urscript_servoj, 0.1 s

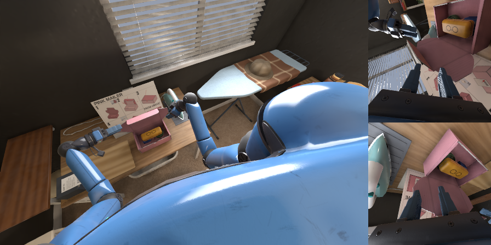R joints 5 8 109 29 -93 -42, 553 -151 190, 39 45 -80, -71 70 4, 40. L joints 19 13 93 71 -95 -15, 556 159 241, 31 -89 -34, 38 44 -81, 40. Torso joints 710. Base. Camera 91 -30 861, 46 -23 -86, -44 -90 0
servoj([0.0910, 0.1398, 1.8970, 0.5030, -1.6200, -0.7383]) # right
rq_move(146) # right
servoj([0.3351, 0.2206, 1.6204, 1.2353, -1.6638, -0.2698]) # left
rq_move(145) # left
set_torso([0.710])
set_base([0.000, 0.000, 0.0000])

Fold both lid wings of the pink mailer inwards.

servoj([0.1470, 0.2228, 1.8248, 0.6020, -1.7030, -0.9008]) # right
servoj([0.3328, 0.2560, 1.6176, 1.1765, -1.7071, -0.3914]) # left
set_base([0.000, 0.000, -0.0002])
